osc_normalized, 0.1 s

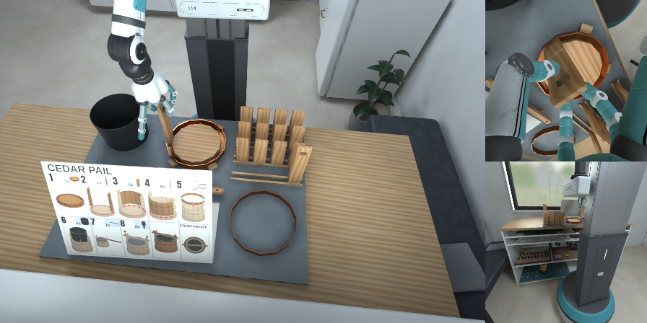R 516 -119 1029, -18 8 -98, 6 100 7, 36, tips 0 -26 146, 112 -36 129, 15 21 147, -15 21 147, -113 -37 129. Base. Camera 1164 150 1704, -56 -1 -83, -3 100 2

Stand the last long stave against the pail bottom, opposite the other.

[0.001, 0.000, 0.022, 0.000, 0.002, -0.014, 0.55, 0.000, 0.000, 0.000, 0.000, 0.000, 0.000, 0.000, 0.000, 0.000, 0.000, 0.000, 0.000, 0.000, 0.000, 0.000, 0.000, 0.000, 0.000]
